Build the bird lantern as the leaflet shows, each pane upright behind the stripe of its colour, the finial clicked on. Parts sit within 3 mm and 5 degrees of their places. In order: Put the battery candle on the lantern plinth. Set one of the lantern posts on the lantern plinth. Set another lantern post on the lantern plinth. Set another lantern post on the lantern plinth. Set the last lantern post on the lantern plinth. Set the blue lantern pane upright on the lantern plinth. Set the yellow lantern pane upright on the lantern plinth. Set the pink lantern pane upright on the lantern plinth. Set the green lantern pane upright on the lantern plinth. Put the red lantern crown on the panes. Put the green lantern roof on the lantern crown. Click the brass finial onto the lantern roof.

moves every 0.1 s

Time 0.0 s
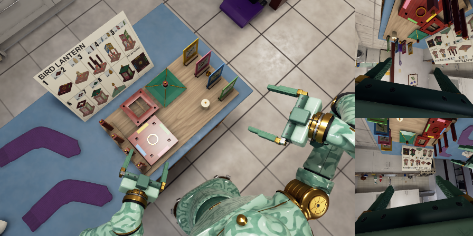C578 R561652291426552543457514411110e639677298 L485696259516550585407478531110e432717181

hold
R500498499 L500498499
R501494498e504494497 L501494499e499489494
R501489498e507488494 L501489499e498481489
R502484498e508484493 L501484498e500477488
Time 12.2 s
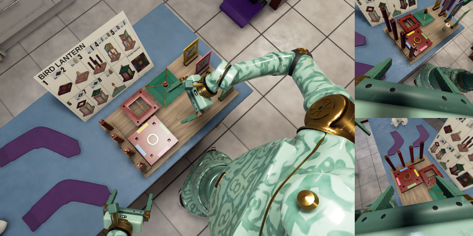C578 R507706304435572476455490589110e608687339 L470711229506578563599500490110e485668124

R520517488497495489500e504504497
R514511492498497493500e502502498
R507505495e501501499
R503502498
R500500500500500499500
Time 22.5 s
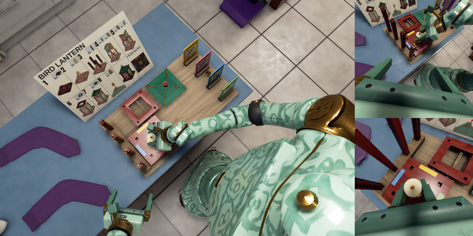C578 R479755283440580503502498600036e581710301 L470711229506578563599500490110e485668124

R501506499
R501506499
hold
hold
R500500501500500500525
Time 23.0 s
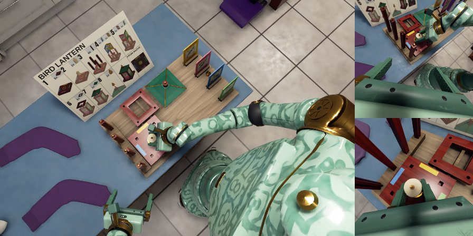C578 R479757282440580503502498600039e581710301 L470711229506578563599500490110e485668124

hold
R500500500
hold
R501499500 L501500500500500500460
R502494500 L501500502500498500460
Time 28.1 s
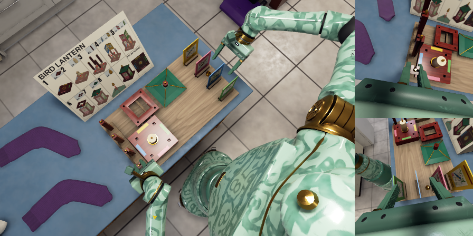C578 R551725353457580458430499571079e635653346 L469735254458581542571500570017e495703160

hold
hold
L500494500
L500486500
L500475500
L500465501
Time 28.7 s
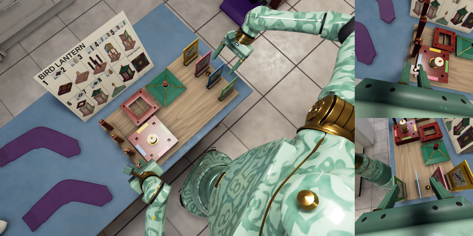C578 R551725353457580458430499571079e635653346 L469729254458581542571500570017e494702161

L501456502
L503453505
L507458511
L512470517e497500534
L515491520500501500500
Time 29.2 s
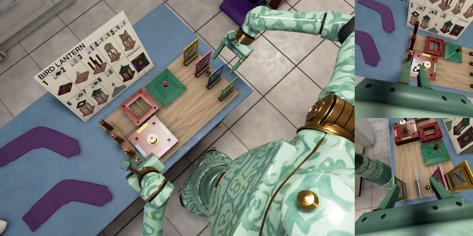C578 R551725353457580458430499571079e635653346 L472708259458581542571500570017e491702175

L515512520
L511526514
L507532507
L503528502
L501519500
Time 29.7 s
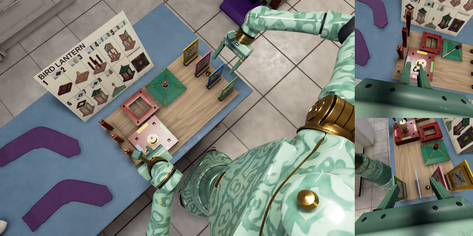C578 R551725353457580458430499571079e635653346 L477720265459581542572500570017e495704176

L500510500
L500503499
hold
hold
L500504500
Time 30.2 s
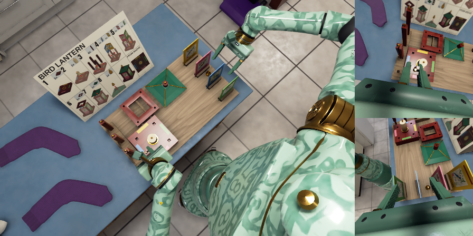C578 R551725353457580458430499571079e635653346 L477722265459581542572500570017e495704175

L500508500
L500511500
L501512499
L500510499
L500507500
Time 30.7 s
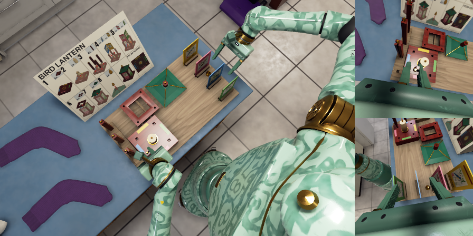C578 R551725353457580458430499571079e635653346 L477728265459581542572500570017e495704173

L501506500
L501506500
L500506500e497499498
L500507499
L500506499
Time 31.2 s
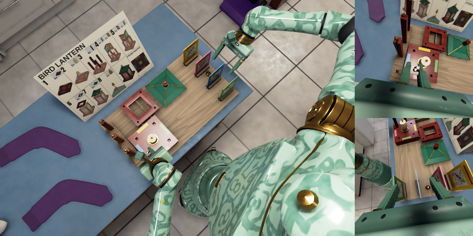C578 R551725353457580458430499571079e635653346 L477732266459581542572500570017e495704172

L500504500
hold
hold
hold
L500500499500500500525
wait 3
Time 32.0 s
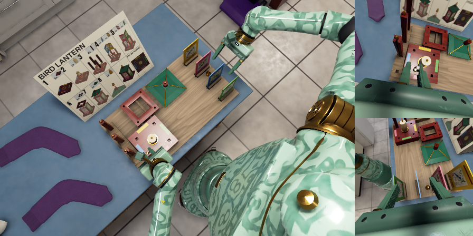C578 R551725353457580458430499571079e635653346 L477733265459581543572500570017e495704172

hold
hold
L500500500
hold
L501496499
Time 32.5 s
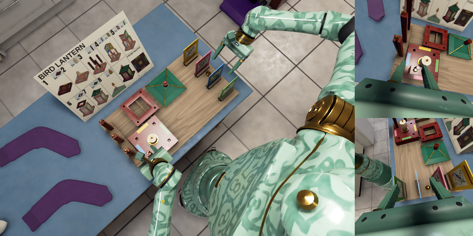C578 R551725353457580458430499571079e635653346 L477733265459581542572500570042e495704172

L503490497
L505480495
L507468493
L505464493
L500469496e497498509
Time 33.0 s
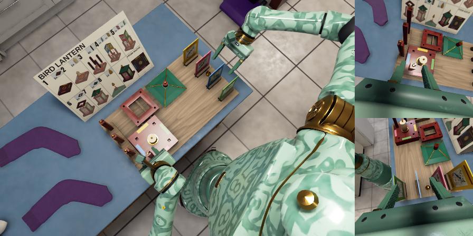C578 R551725353457580458430499571079e635653346 L480719262459581543572500569042e496705173

L488481500500500501500
L472495503501500501500
L461507505501500501500
L458514505501500502500
L466515503
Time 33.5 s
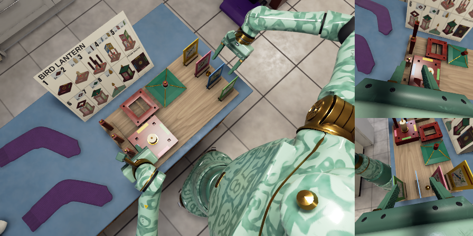C578 R551725353457580458430499571079e635653346 L463720264457579543572501569042e489700173

L480514502501500501500
L491510501
L497505500
L500501499501500500500
hold
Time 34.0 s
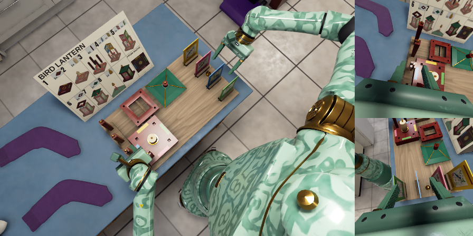C578 R551725353457580458430500571079e635653346 L459724264457579544572500569042e488699171

hold
L499503501
L498508503
L497513504
L496517505
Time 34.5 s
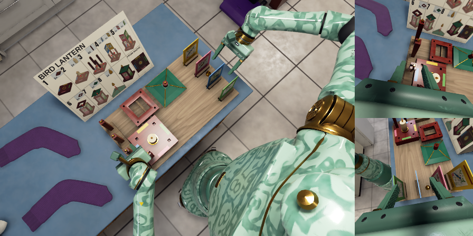C578 R551725353457580458430499571079e635653346 L458728266457579544572500569042e489700171

L496517505501499500500
L496515504
L497512503
L498508502
L499504500
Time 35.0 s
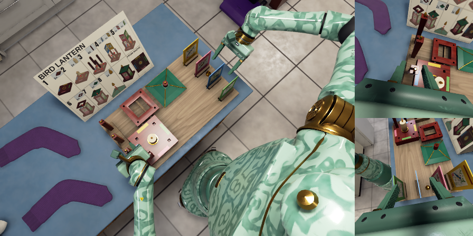C578 R551725353457580458430499571079e635653346 L456735268456578544571500570042e490701172

L500501500
hold
hold
L500500500500500500460
L500500499500500500460
L500499499500500500473
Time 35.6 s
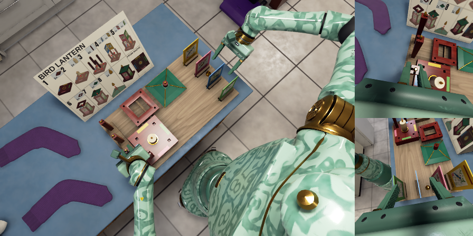C578 R551725353457580458430499571079e635653346 L456735268456578545571500570017e490701172

hold
hold
hold
L500494500
L500486500
L500475502e492494505
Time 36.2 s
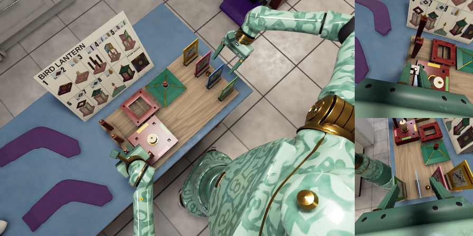C578 R551725353457580458430500571079e635653346 L456732268456578545571500570017e489700173

L500468507
L501472522
L503481537
L509488546
L516492547
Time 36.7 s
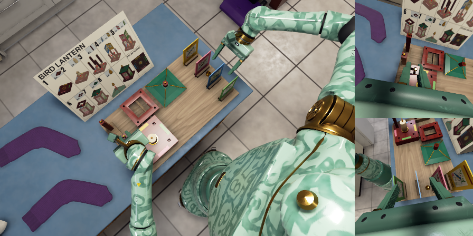C578 R551725353457580458430500571079e635653346 L458720282457579544571500570017e487697189

L527494542
L537495534e516498535
L541499526
L537504519
L525509511
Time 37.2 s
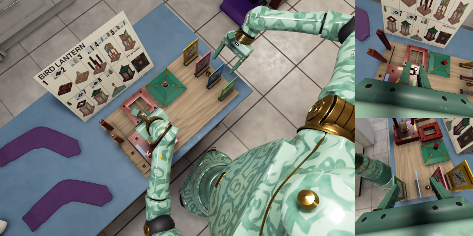C578 R551725353457580458430500571079e635653346 L475720300457578544571500570017e496697206

L512510504500501500500
L504508500
hold
hold
hold
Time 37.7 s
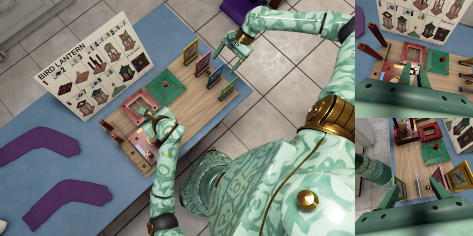C578 R551725353457580458430499571079e635653346 L478723301457579545572500570017e498698207

L500503500
L500507500
L500511500
L501512500
L501509500
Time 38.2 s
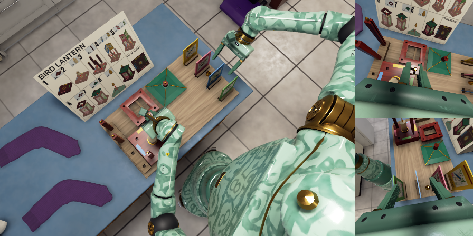C578 R551725353457580458430500571079e635653346 L478728301457579545572500570017e498699206

L500506499
L500506499
L500506500
L500506500
L501506500
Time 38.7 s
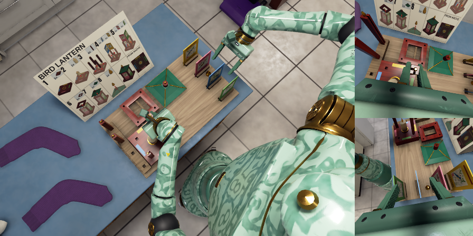C578 R551725353457580458430499571079e635653346 L478731301457578545572500570017e498699205

L500506499
L500504499
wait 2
L500500500
hold
L501500500500500500525
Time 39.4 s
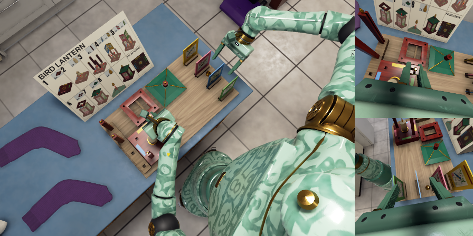C578 R551725353457580458430499571079e635653346 L478733301457579545572500570017e499699205

hold
hold
hold
L500498499
L501493497e497499499
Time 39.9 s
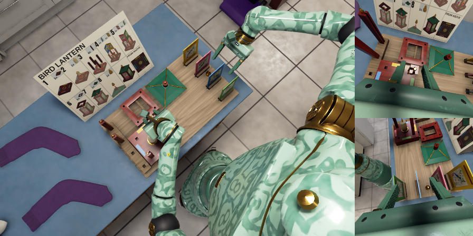C578 R551725353457580458430500571079e635653346 L478732301457579545572500570042e499700205

L503486496e498499499
L506475493e501501500
L507466491e503501501
L503466492e501500503
L496472493e498498503
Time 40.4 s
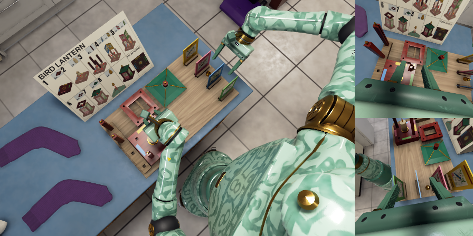C578 R551725353457580458430499571079e635653346 L480718297457578545572500569042e499700205

L481482489e491497494
L467490483500499501500e483496484
L459496477e478495476
L455499475501500501500
L455502476
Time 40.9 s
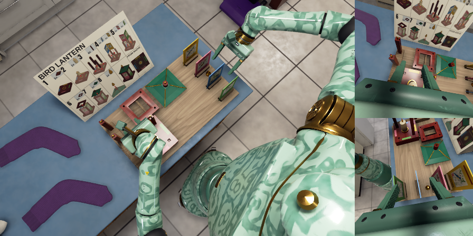C578 R551725353457580458430499571079e635653346 L461714286456577545572500570042e490697196

L459507477
L465514481501500501500
L473519485
L484519490
L493516495
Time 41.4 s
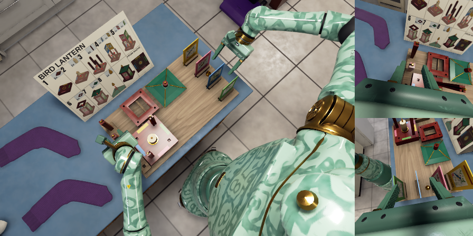C578 R551725353457580458430499571079e635653346 L447722278455577546572500570042e485696184

L499509499
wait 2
L500500499
hold
L499503501
L498507502
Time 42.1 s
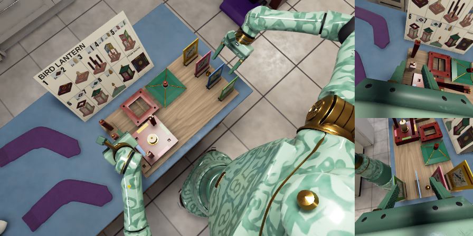C578 R551725353457580458430499571079e635653346 L446724278455577546572500570042e485696184

L496513504
L495516505
L495516505
L496515504
L497512503
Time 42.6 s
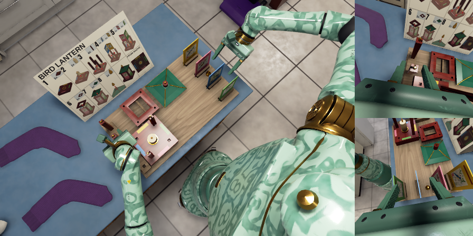C578 R551725353457580458430499571079e635653346 L444732281455577546572500570042e486697186

L498508502
L499504501
hold
hold
L500499499500500500460
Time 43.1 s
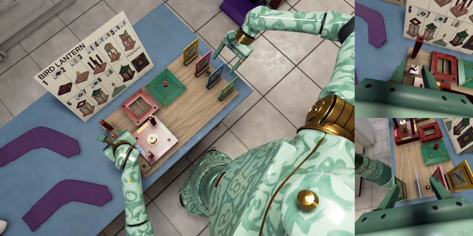C578 R551725353457580458430499571079e635653346 L443735281455577546572500570042e486697186

L500499499500500500460
L500500500500500500460
L500500500500500500483
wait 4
L500494500
L500485500
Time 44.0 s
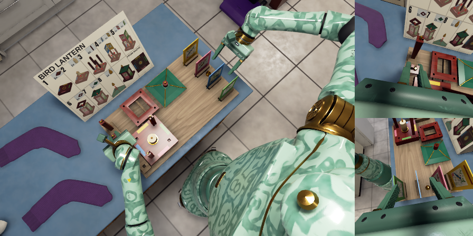C578 R551725353457580458430500571079e635653346 L443734281455577546572500570017e486697186

L500471500e492493501
L501461500e489490502
L503453500
L507449500
L518451500
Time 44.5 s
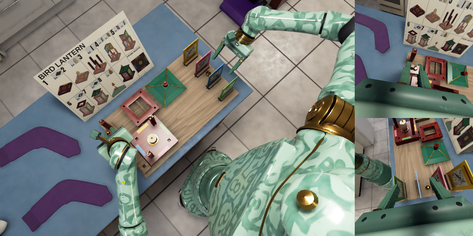C578 R551725353457580458430500571079e635653346 L445713281455576546572500570017e482693188

L529458500
L540470501
L548481501
L552491501
L554498500e524514515
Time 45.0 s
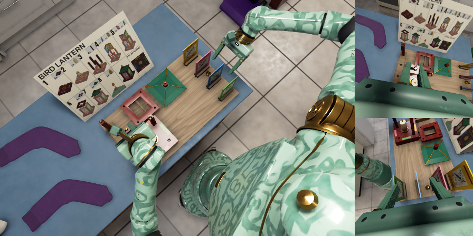C578 R551725353457580458430500571079e635653346 L466699282455576546572500570017e488696196

L554505500e526515513
L552512501e528516509
L546523501e524515501
L537533500e516512492
L525539499e506508487
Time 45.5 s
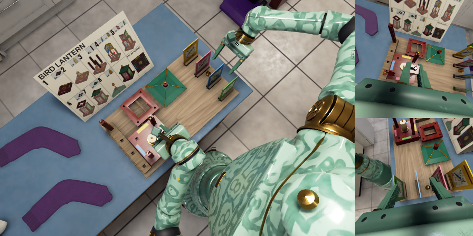C578 R551725353457580458430500571079e635653346 L492708283455577546571500570017e500703198

L514538499e499504485
L506531499e497501488
L502521499e497500492
L501510500
hold
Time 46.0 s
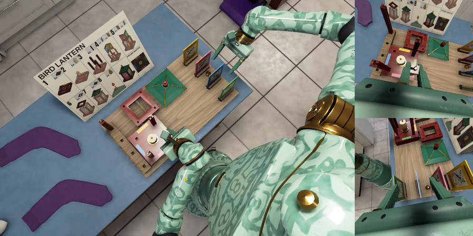C578 R551725353457580458430500571079e635653346 L495722283455577546572500570017e499704193

hold
hold
L500500499
L500502499
L500505499
L500509499
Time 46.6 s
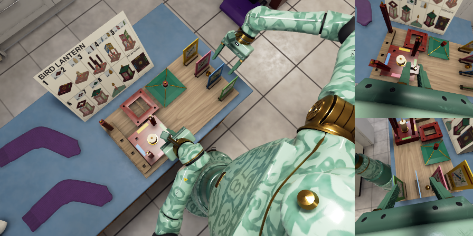C578 R551725353457580458430499571079e635653346 L495724283455577546572500570017e499704193

L500512499
L500511499
L500508500
L500506500
L500505499
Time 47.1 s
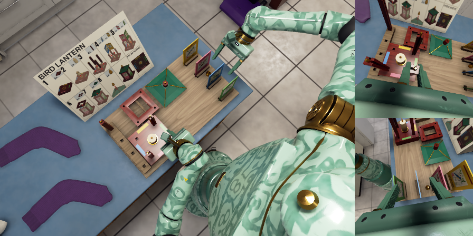C578 R551725353457580458430499571079e635653346 L495729283455577546572500570017e499705191

L501506499
L500507499
L500506500
L500505500
hold
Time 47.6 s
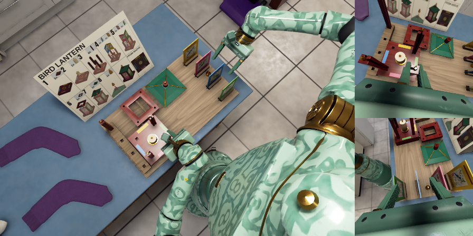C578 R551725353457580458430499571079e635653346 L495732283455577546572500570017e499705190

L500501499
hold
hold
L500500500500500500525
hold
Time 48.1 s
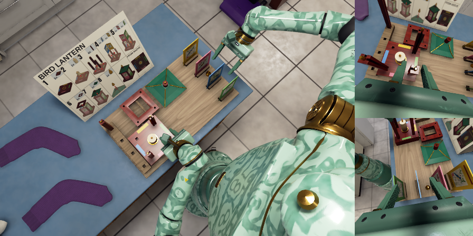C578 R551725353457580458430499571079e635653346 L495732283455577546572500570038e499705190

hold
hold
L501496498
L503491497e499500501
L505481494e502501502
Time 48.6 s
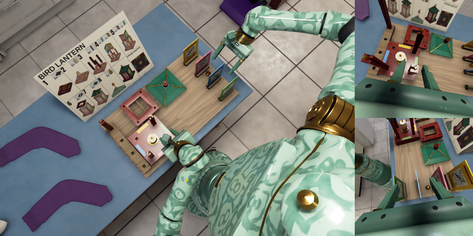C578 R551725353457580458430499571079e635653346 L496730282455577546572500570042e499705190

L507469492e507503504
L506466492e510503506
L501470496e508502509
L489479501499500500500e500497509
L473489505499500499500e487491505
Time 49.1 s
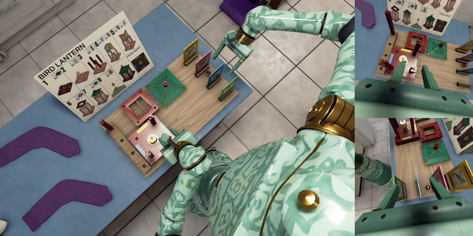C578 R551725353457580458430499571079e635653346 L494715280456577546572500569042e501706193

L460497508499500499500e476486501
L452501510499500499500e472483499
L448503510499500499500e472481499
L448504510499499499500e475480499
L448504510499500499500
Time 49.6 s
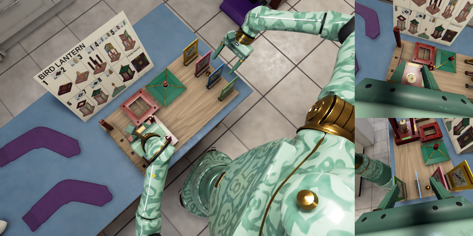C578 R551725353457580458430499571079e635653346 L468717285457579543571500570042e488696193

L448503510499500499500
L449504510
L450505510500500499500
L454507509
L458508508499500499500
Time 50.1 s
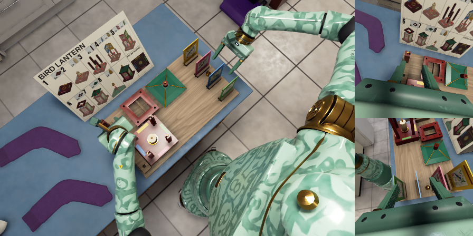C578 R551725353457580458430499571079e635653346 L441720290459581542571500570042e479687196

L468509506
L480509504
L490507502
hold
L500501500
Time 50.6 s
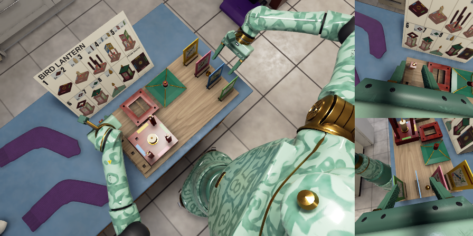C578 R551725353457580458430499571079e635653346 L433723292459581542571500570042e478684200

hold
hold
L500504501
L498508502500501500500
L497513503
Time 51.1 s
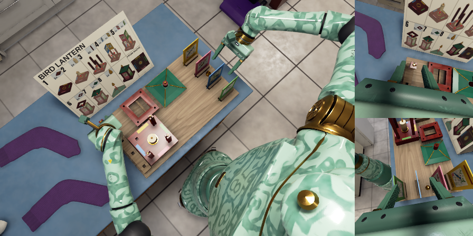C578 R551725353457580458430499571079e635653346 L433726292459581542572500569042e479684201

L496517504
L496518504
L497515504
L498512503
L498509502
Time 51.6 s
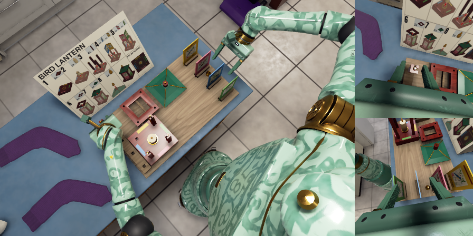C578 R551725353457580458430499571079e635653346 L431735294459581542572500569042e481684205

L499505501
hold
hold
L500499499500500500460
L500499499500500500460
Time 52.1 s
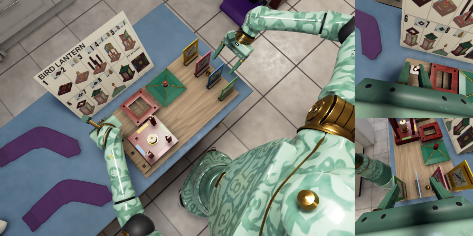C578 R551725353457580458430499571079e635653346 L431735295459581542572500569017e481684205

L500499500500500500479
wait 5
L500499499
hold
hold
hold
L500493500
